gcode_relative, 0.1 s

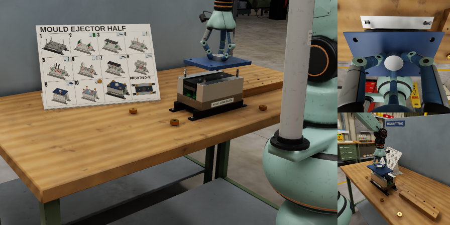R 372 11 1100, 0 2 -100, -49 -87 -2, 37, tips 0 -26 146, 23 13 146, -24 13 146. Base. Camera -540 973 1380, 72 -60 -35, -63 -78 4

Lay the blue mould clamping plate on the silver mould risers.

G91 G1 X2.0 Y-0.1 Z-8.4 A0.0 B0.0 C0.0 S22.1
